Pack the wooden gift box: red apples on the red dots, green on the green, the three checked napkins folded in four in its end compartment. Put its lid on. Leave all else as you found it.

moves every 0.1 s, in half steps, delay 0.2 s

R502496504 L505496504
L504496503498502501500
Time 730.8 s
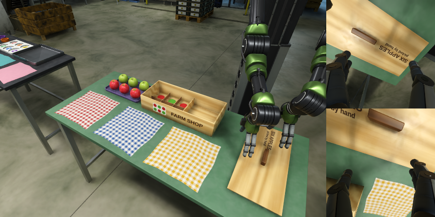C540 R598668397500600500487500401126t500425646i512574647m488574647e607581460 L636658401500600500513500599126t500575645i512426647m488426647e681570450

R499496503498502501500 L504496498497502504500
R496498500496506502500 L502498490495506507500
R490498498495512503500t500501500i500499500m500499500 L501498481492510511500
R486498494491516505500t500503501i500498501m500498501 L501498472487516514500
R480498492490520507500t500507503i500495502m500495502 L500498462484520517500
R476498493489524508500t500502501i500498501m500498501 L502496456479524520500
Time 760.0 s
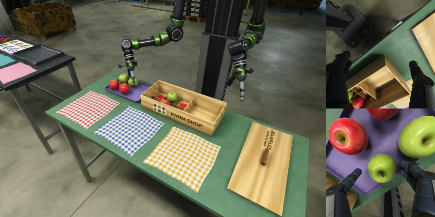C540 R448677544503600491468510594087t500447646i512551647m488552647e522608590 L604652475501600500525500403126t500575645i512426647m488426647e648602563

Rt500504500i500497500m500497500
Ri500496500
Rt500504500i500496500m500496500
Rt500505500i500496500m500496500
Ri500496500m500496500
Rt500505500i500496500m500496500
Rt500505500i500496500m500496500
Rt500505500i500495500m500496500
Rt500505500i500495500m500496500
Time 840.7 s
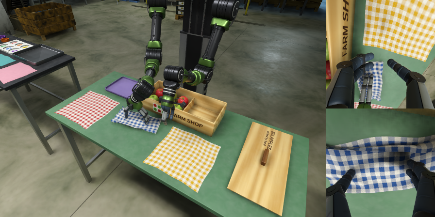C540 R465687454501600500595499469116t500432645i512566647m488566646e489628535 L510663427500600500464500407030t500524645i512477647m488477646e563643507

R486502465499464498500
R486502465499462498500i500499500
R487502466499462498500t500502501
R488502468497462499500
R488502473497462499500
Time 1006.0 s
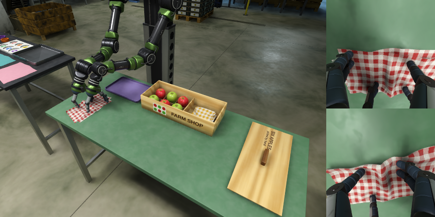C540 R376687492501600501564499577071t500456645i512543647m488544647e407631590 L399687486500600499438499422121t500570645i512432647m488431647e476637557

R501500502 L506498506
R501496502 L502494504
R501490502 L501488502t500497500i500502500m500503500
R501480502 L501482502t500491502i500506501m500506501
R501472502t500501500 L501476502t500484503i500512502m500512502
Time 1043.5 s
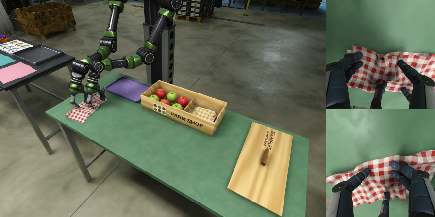C540 R373687490500600501552499585044t500469645i512530647m488530647e404629588 L397687491500600501458501409077t500546646i512453647m488452647e473637559

Li500503500
Lt500498500i500503500m500504500
Lm500503500
hold
hold
Li500501500
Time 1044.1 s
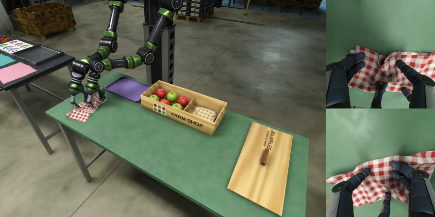C540 R373687490500600501552499585044t500469645i512530647m488530647e404629588 L397687492500600501458501409067t500543645i512459646m488458646e473637559

L503494501t500500501i500500501m500500501
L503484501502500504500t500504500i500496500m500496500
L504472500504500507500t500507500i500492500m500493500
L506464499505500509500t500504500i500496500m500496500
L505464497504500507500t500502500i500497500m500497500
L507468496505500504500t500499500i500501500m500501500
L505472493t500494500i500504500m500505500
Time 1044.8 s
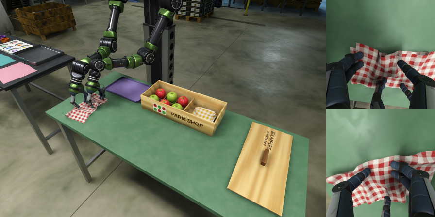C540 R373687490500600501552499585044t500469645i512530647m488530647e404629588 L398683491497600503458501409078t500548646i512453647m488453647e474638559

L502474492t500497500i500503500m500503500
L500482491t500495500i500504500m500504500
L497490490t500488498i500510499m500510499
L497496490500498500500t500499500i500501500m500501500
L494498489t500492499i500507499m500507499
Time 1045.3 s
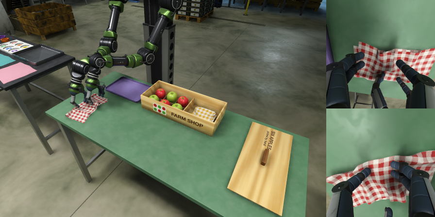C540 R373687490500600501552499585044t500469645i512530647m488530647e404629588 L398678490495600505458502409071t500544646i512456647m488456647e474637558

L494498489t500500501i500502500m500502500
L493498488t500493500i500505500m500505500
Rt500498501 L493498488502500499500t500499501
L492498489t500494499i500504500m500504500
L493500490t500487497i500510499m500510499
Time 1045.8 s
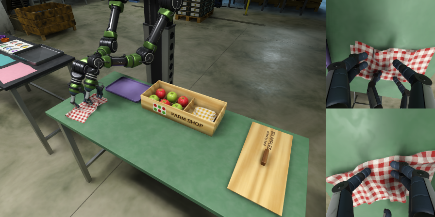C540 R373687490500600501552499585044t500469645i512530647m488530647e404629588 L397677487495600505459502409055t500536645i512464646m488464646e472635556

L493498490500498500500t500496500i500505500m500505500
L493498490t500501501i500500501m500500501
L493498490t500497500i500503500m500503500
Rt500499500 L495504491t500499500i500503500m500503500
L496508493t500495499i500505499m500505499
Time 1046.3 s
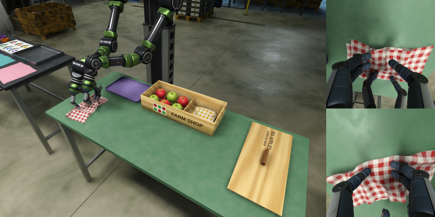C540 R373687490500600501552499585044t500469646i512530647m488530647e404630588 L395677484496600505460503409040t500528645i512471646m488471646e470632553

L500512496t500487497i500511498m500511498
L501514497t500499500i500501500m500501500
L500510500t500505502m500498501
hold
Rt500498500 Li500498501
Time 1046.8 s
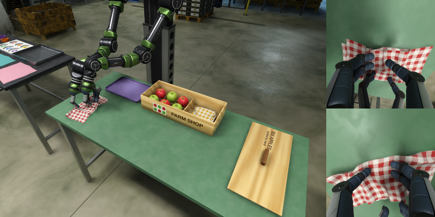C540 R373687490500600501552499585044t500469646i512530647m488530647e404630588 L394679483496600506460503408024t500519643i512478645m488478645e469631552

L501500502502500499500
hold
hold
L502500495
L499504489
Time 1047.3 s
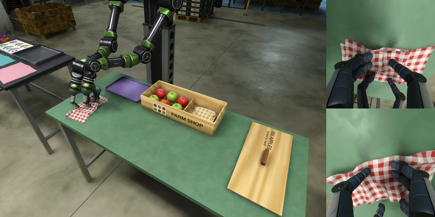C540 R373687490500600501552499585044t500469645i512530647m488530647e404630588 L394680483496600506460504408035t500526646i512474647m488475647e469631552

L499508485
Rt500499501 L499514489
L501518493
L501520497
L500520500
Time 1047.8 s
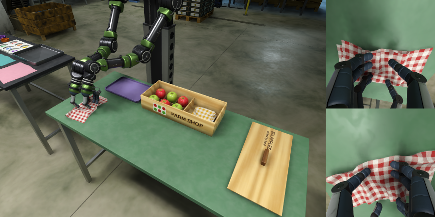C540 R373687490500600501552499585044t500469645i512530647m488530647e404629588 L394682480496600506460504408035t500527646i512474647m488475647e468630550

L501520502
L501518502
R501504502t500499500 L501514502
L501508502
Rt500501500i500499500 L502506504t500499500
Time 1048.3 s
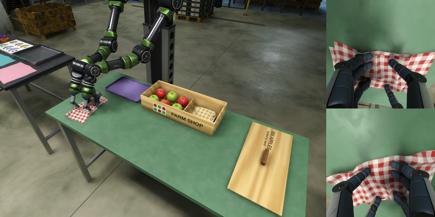C540 R373687490500600501552499585044t500469646i512530647m488530647e404630588 L394686480496600506460504408035t500527646i512474647m488475647e468629550

Rt500507499i500494499m500494499 Lt500493498i500505499m500505499
Rt500515496i500489497m500489497 Lt500486495i500511497m500510497
R502504504t500522492i500483495m500482495 Lt500479492i500517495m500517495
R502504504502500499500t500522492i500482495m500482495 L501502502502500499500t500480492i500517495m500517495
Ri500486497m500486497 L501500502502500499500t500486494i500513496m500513496
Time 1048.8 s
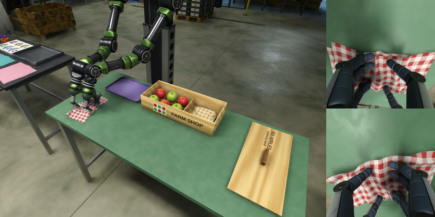C540 R373687490500600501552499585032t500475644i512525646m488525646e404629588 L394687480496600506460504408024t500520644i512478646m488479645e468629550

Rt500507499 L501498502502500499500t500491497i500510497m500510497
R501498502502500499500t500501502i500497501m500497501 L503500501502500499500i500508498
Rt500499503i500499501m500499501 L503500501502500499500t500492498i500508498m500509498
Rt500498502i500500501m500500501 L503500501504500498500t500490497i500510497m500510497
Rt500500502i500499501m500499501 L501500502504500498500t500490496
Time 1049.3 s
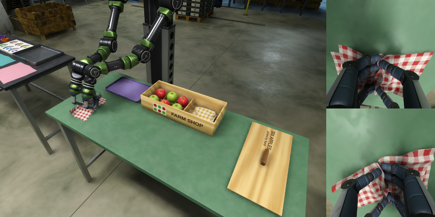C540 R373688490501600502552498585000t500494639i512509643m488509643e404629588 L393688480497600507460505409000t500504639i512492643m488492643e468629550

R501500502502500499500 L501502502504500498500t500489495i500511495m500512495
Rt500503500i500497500m500497500 Li500512495
Rt500511495i500490496m500490496
R501502502502500499500t500515492i500487494m500487494 Lt500488494
Ri500487494m500487494
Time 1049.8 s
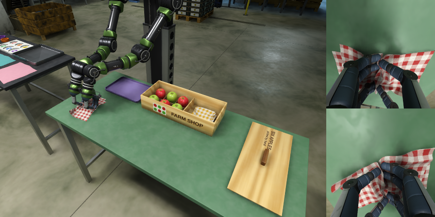C540 R373688490502600503552496585000t500493642i512509644m488509644e404628587 L393688480498600510460508409000t500504640i512492644m488492644e467627548

hold
Rt500514493m500488495
Lm500513495
hold
Ri500487495
Rm500487495 Li500512495
hold
Ri500486494
Rt500515492m500487494
R499498503 L504498503t500487494i500513494
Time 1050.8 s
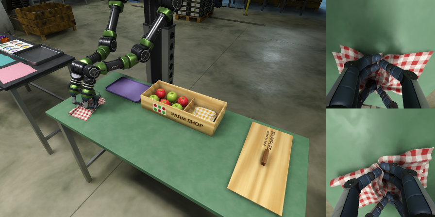C540 R373688490502600504552495585000t500494642i512508644m488507644e404628586 L393687480498600510460508409000t500504640i512492644m488492644e467627548

R499492503 L503492501
R501484502 L501484502m500513494
R502476504 L500476500t500487493m500514494
R503470505 L500470500
R503466505 L502466499
R503462505 L502464499
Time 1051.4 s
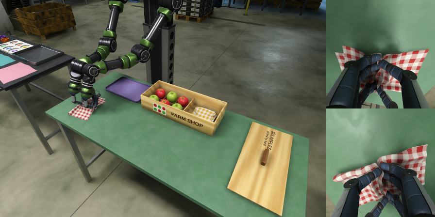C540 R373685490502600504552495585000t500495642i512507644m488507644e404628587 L393685480498599510460508409000t500504641i512492644m488492645e467628548

R502464504 L500464500
R502474504 L500474500
hold
hold
hold
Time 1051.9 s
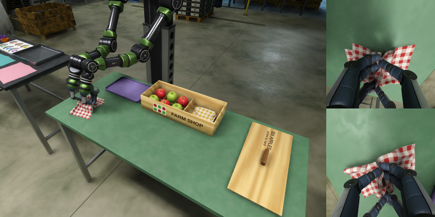C540 R373678490502600504552495585000t500495642i512507644m488507644e404628587 L393678479498600510460508409000t500504641i512492644m488492645e466627548

R501492502 L503492501
R502484504 L504484503497502499500
R502472504 L504474503497504499500
R503466505 L504466503497506499500
R503462505 L503462501497506499500
R503460505498500501500 L503460501496506500500
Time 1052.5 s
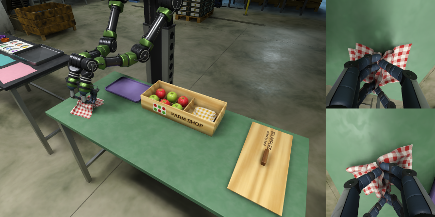C540 R373676491502600504552495585000t500495642i512507644m488507644e404628587 L393676479498600509459507409000t500504641i512492644m488492645e466627548

R503460505 L504460503496506500500
R504458507 L505458504496506500500
R505456509 L506456508496506497500
R504456512498500501500 L507454510496506497500
R505454513 L508454511496506497500
